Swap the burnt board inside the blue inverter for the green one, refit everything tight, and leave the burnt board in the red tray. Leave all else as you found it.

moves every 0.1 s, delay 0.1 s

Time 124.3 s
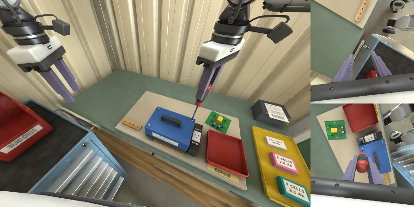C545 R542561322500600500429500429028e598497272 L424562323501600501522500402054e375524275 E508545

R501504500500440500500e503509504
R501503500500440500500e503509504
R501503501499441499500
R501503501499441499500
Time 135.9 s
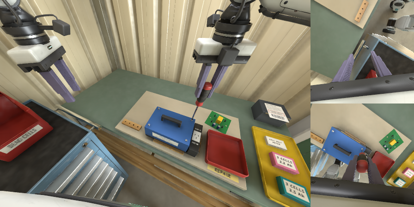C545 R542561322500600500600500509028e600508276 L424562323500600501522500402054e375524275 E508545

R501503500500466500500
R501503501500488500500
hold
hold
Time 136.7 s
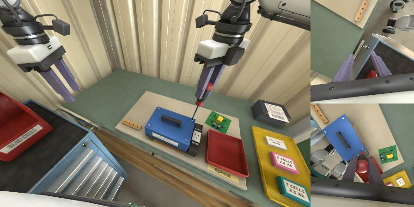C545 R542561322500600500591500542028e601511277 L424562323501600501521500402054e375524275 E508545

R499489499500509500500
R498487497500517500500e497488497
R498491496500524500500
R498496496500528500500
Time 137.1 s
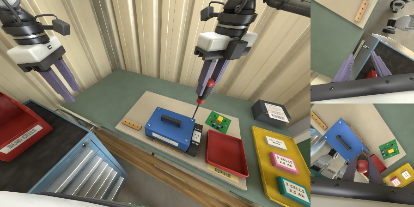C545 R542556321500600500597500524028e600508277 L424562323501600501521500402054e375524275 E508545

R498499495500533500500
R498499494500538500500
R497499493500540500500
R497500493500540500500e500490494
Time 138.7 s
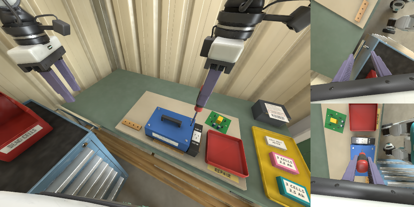C545 R537556310500600500443500418028e599492267 L424562323500600500522500402054e375524275 E508545

R497500494500540500500
R497500494500539500500
R497499494500538500500
R497499494500536500500
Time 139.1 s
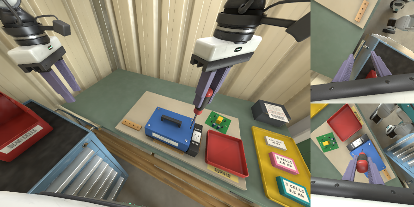C545 R535556307500600500406500465028e597487264 L424562323500600500521500402054e375524275 E508545

R497500494500535500500e493488491
R497500495500534500500e493487490
R497499495500532500500e494489491
R498499495500532500500e493489491
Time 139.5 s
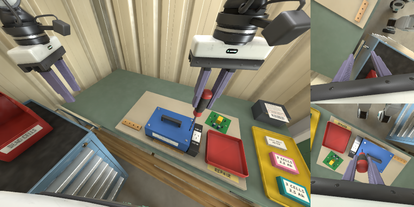C545 R534556305500600500402500518028e594482260 L424562323501600500522500402054e375524275 E508545

R497500494500538500500
R497500493500545500500
R496499493500550500500
R496499492500552500500
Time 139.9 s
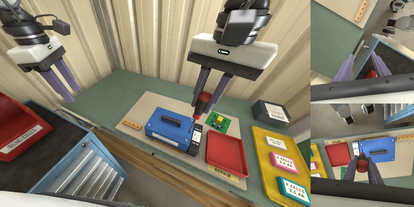C545 R533556302500600500431500572028e591476256 L424562323501600500522500402054e375524275 E508545

R497499492500549500500e497495495
R497499493500544500500e507505504
R498500494499542500500e502501501
R497500494499539500500e493493493
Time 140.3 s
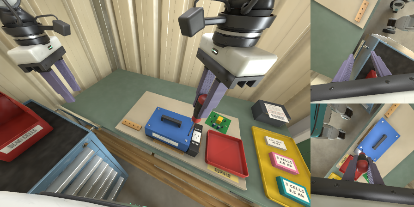C545 R531556299500600500496500600028e589474253 L424562323500600501521500402054e375524275 E508545

R497499496500525500500
R499499499500509500500
hold
R501500500500500500500
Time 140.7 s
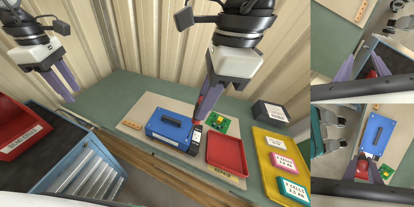C545 R531555297500600500527500596028e587472251 L424562323501600500521500402054e375524275 E508545

hold
R499500500
R499504500
R500509500
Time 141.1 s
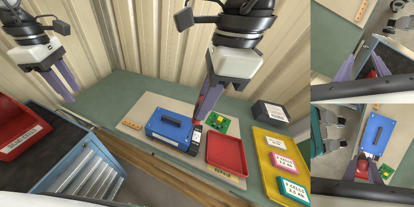C545 R530556297500600500527500596028e587471251 L424562323501600501521500402054e375524275 E508545

R500512500
R500512500
R500510500
R500509500501498499500
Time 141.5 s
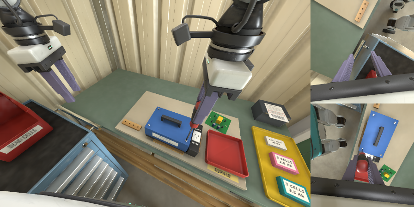C545 R530561297500600500527500596028e587472252 L424562323501600501521500402054e375524275 E508545

R500506500501478500500
R500505500500455500500
R501504500499444500500
R501504500499442500500
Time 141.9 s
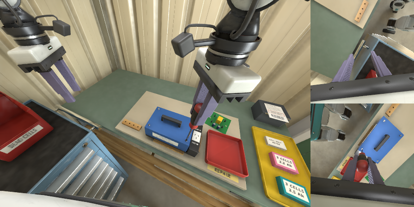C545 R530562297501600501482499598028e590475255 L424562323501600501521500402054e375524275 E508545

R501504500500442500500
R501504500500442501500e513519512
R501504500499442500500e511518512
R501503500500442500500e510518512
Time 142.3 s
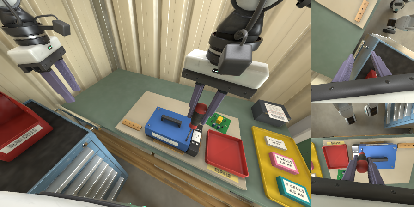C545 R530562297500600500413500549028e596483261 L424562323501600501522500402054e375524275 E508545

R501503500500442500500
R501503500499442500500
R501503500499441500500e507518510
R501503500499441500500
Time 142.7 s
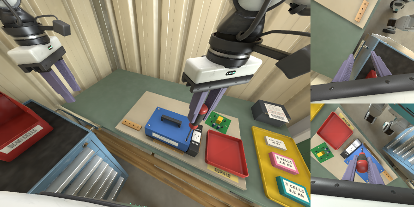C545 R531562297500600500412500452028e600493267 L424562323500600501521500402054e375524275 E508545

R501503500499442500500
R502503500499442500500e504516509
R502503500499442500500
R501503500499442500500
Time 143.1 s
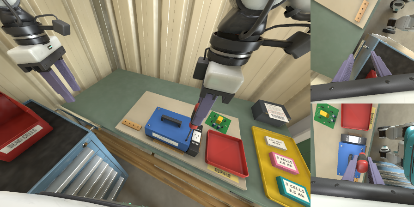C545 R531562297500600500470500404028e601498270 L424562323501600501521500402054e375524275 E508545

R501503501499442500500e501515508
R501503501499442499500
R501503500500442499500
R501503500500442500500e500514507
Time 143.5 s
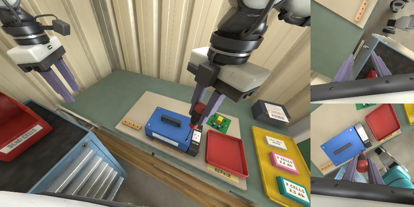C545 R531562297500600500555500417028e602504274 L424562323501600501522500402054e375524275 E508545

R501503501500442500500
R501503501500442499500
R500503501500442499500e497511507
R500503501500442499500e500501501
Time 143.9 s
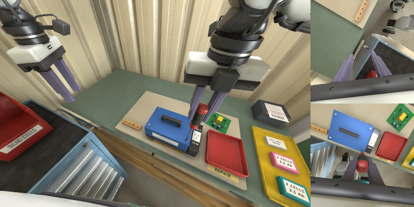C545 R531562297500600500599500490028e601510277 L424562323501600501522500402054e375524275 E508545

R501503500500442499500
R501503500500445499500e500507503
R501499500500467499500
R501494500500496499500
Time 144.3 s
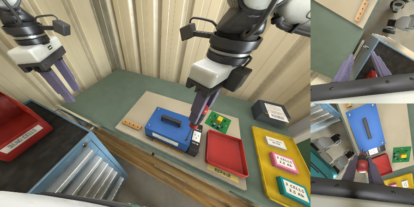C545 R531562297500600500576500565028e601512278 L424562323501600501521500402054e375524275 E508545

R501493500500525499500
R500496500500546500500
R500499500500555500500e502487493
R501500500500557500500
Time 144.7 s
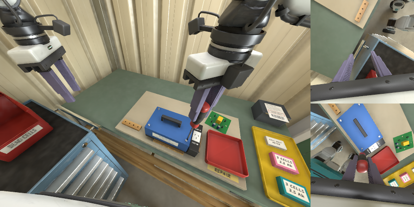C545 R531560297501600500597500525028e601510277 L424562323501600500522500402054e375524275 E508545

R500500500500557501500
R500500500500557501500e501485491
R500499499500557500500
R500499499500557500500
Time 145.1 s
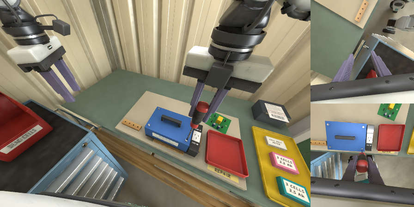C545 R531560297500600499581500442028e601503273 L424562323500600500522500402054e375524275 E508545

R500500499500557500500
R501500500500557500500e498484490
R500500500500557500500
R499499500501557500500e498489494
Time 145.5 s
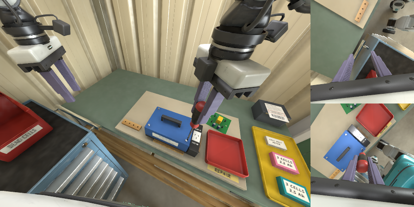C545 R531560297500600499507499400028e601497270 L424562323500600500521500402054e375524275 E508545

R499499500501557500500
R500500499500557500500
R500500499500557500500e495484489
R499500500500557500500
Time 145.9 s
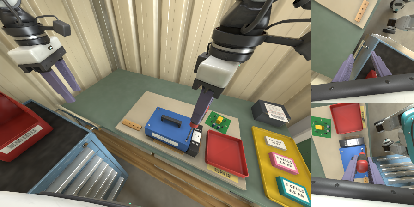C545 R531560297500600500428499431028e600492267 L424562323500600500521500402054e375524275 E508545

R499499500500557500500
R500499500500557500500e492482488
R500500500501557500500
R499500500501557500500
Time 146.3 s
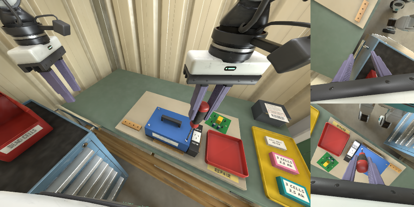C545 R531560297500600500403499522028e596483260 L424562323501600501521500402054e375524275 E508545

R499500500500557500500e487482487
R500500501500555500500
R500504501500536500500
R500508500500510500500
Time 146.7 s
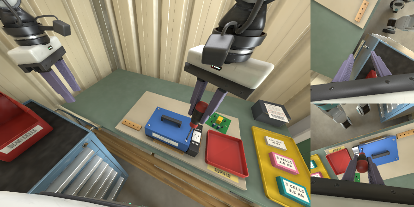C545 R531560297500600501441499581028e592477256 L424562323500600500521500402054e375524275 E508545

R500507500500479500500
R501503500500455500500
R501503500500444500500e513518512
R501503500499441500500
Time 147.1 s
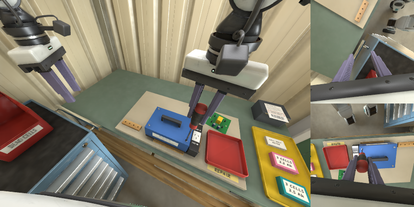C545 R530562297500600501414500551028e593480258 L424562323501600501521500402054e375524275 E508545

R501503500500440500500
R502503500500441500500e511519512
R502503500499441500500
R501503500499441500500e507518511
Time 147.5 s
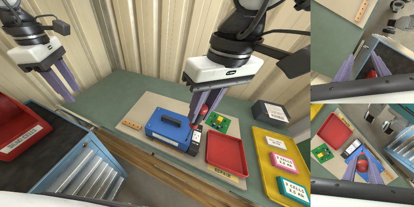C545 R531562297500600501406500465028e598487264 L424562323501600501521500402054e375524275 E508545

R501503500499441500500
R501503500499441500500
R501503501499441500500e505516510
R502503501499440500500e503510506
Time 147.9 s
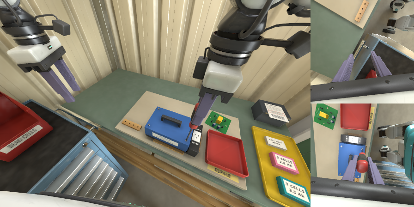C545 R531562297500600500468500405028e600495268 L424562323501600501522500402054e375524275 E508545

R501503500500440500500
R501503500500441500500e502514507
R501503501499441499500
R501503501499441499500
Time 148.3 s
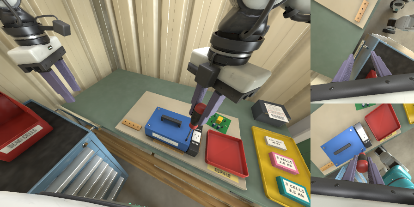C545 R531561297500600500554500416028e601499271 L424562323500600501522500402054e375524275 E508545

R501503500500441499500e501515508
R501503500500441500500
R501503501500441499500e501514507
R501503501499441499500
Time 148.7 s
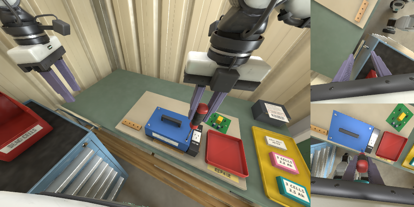C545 R531561297500600500600500500028e601507275 L424562323501600501521500402054e375524275 E508545

R501503501500441499500
R501503500500443499500e499513506
R501503501500463499500
R501503501500486499500
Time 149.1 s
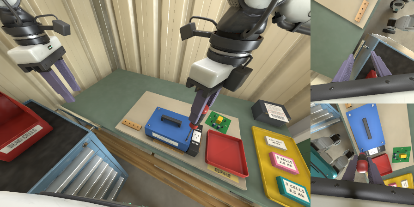C545 R530561297500600500575500566028e601511278 L424562323500600501521500402054e375524275 E508545

hold
hold
R501498500500503500500
R501494500500511500500
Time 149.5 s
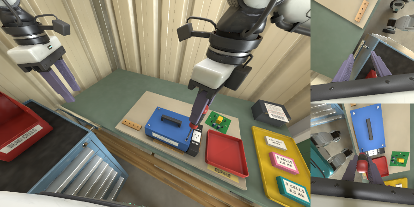C545 R530561297500600500572500569028e601512278 L424562323501600501522500402054e375524275 E508545

R501494500500529500500
R500497500500547500500e500486494
R500499500500556500500
R500499500500557500500
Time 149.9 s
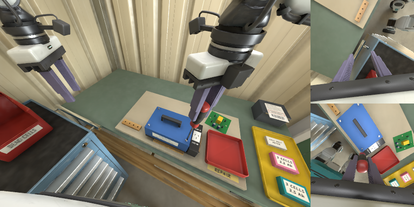C545 R531560297500600500599500512028e601507276 L424562323501600501521500402054e375524275 E508545

R501500500500557500500e501486492
R501500500500557500500
R500499499500557501500
R500499499500557501500e500486491
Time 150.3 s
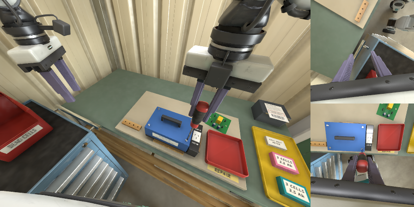C545 R531560297500600499580499440028e601503273 L424562323501600501521500402054e375524275 E508545

R500500499500557500500
R500500500500557500500e497484490
R500500500501557500500
R500499499501557500500
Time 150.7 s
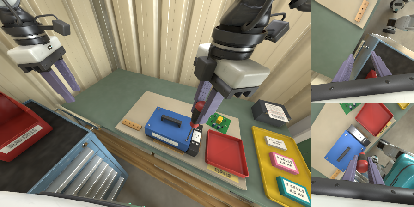C545 R531560297500600500494500400028e600494268 L424562323500600500522500402054e375524275 E508545

R499500499500557500500e495483490
R499500500500558500500
R499499500500558500500
R500499500500557500500e493483488
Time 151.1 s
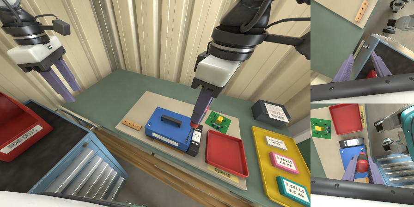C545 R531560297500600500426500433028e599489265 L424562323501600501521500402054e375524275 E508545

R500500500500557500500
R499500500501557500500
R499500500501557500500e489482487
R500499500500557500500
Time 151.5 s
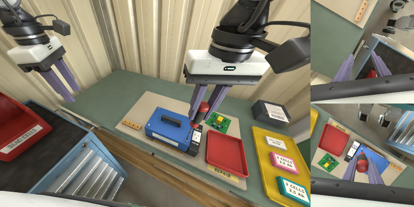C545 R530560297500600500401500514028e595482260 L424562323500600500521500402054e375524275 E508545

R500499500500557500500
R500501501500553500500e490489492
R500505500500532500500
R500509500500507500500
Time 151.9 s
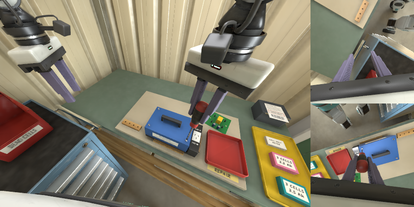C545 R531560297500600500441500581028e590475255 L424562323501600501521500402054e375524275 E508545

R500506500500477500500
R500503500500453500500
R501503500499443500500
R501503500499441500500
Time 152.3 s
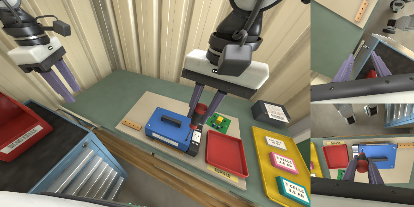C545 R530562297500600501413500549028e592478257 L424562323501600501521500402054e375524275 E508545

R501503500500441500500
R501503500500441500500
R501503500499441500500e509519511
R501503501499441500500
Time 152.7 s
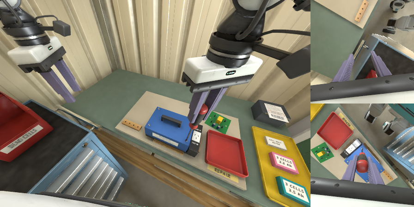C545 R530562297500600501407500463028e598487264 L424562323501600501521500402054e375524275 E508545

R501503500499441500500
R502503500499441500500e506517510
R502503500499440500500
R501503501499440500500e503513508
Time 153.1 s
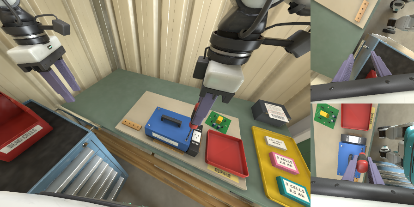C545 R531561297500600500470500405028e600494268 L424562323501600501522500402054e375524275 E508545

R501503501499441500500e502510506
R501503500499441500500
R501503500500441500500
R501503500500441499500e501515508
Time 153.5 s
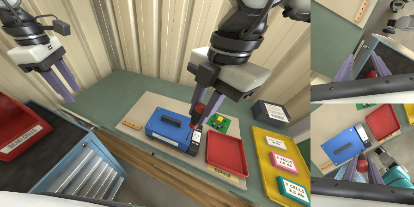C545 R531561297500600500556500417028e601499271 L424562323501600501521500402054e375524275 E508545

R501503501499441499500
R500503501499441499500e500514508
R501503501500441499500
R501503500500440500500
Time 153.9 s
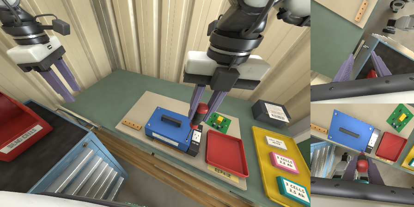C545 R531561297500600500600500491028e601505274 L424562323501600501522500402054e375524275 E508545

R501503501500440500500e499514507
R500503501500446499500
R500498500500470499500
R501494500500498500500
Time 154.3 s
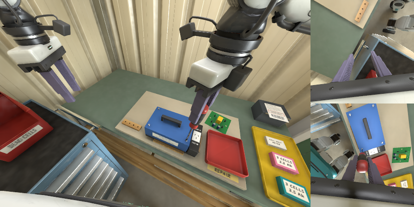C545 R530561297500600500576500566028e601511277 L424562323501600501521500402054e375524275 E508545

R501494500500527500500
R501497500500547500500e500486494
R500499500500555500500
R500499500500557500500
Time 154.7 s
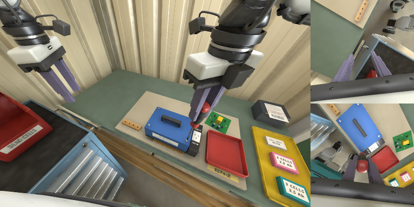C545 R531560297501600500597499523028e601508276 L424562323501600501521500402054e375524275 E508545

R501500500500557500500e501486492
R500500500500557501500
R500499499500557501500
R500499499500557500500e499485490
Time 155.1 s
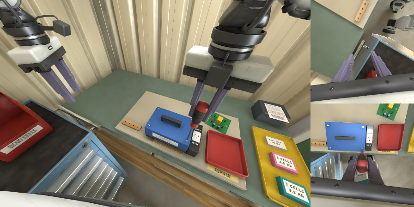C545 R531560297500600499580500440028e601502273 L424562323501600501521500402054e375524275 E508545

R500500500500557500500
R499500500501557500500
R500500500501558500500
R500500499500558500500
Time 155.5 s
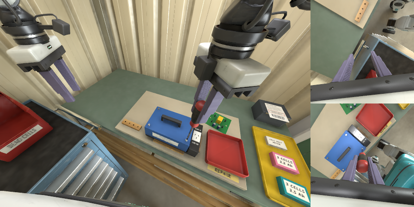C545 R531559297500600500505500400028e600496269 L424562323501600500522500402054e375524275 E508545

R500499499500557501500
R499499500500557500500
R500500500500557500500e494482489
R499500500500557500500
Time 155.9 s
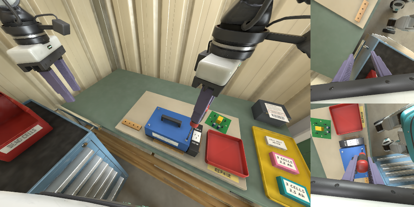C545 R531559297500600499426499433028e599491266 L424562323500600501521500402054e375524275 E508545

R499499500501557500500
R499500500501557500500e491483487
R500500500500557500500
R500499500500557500500
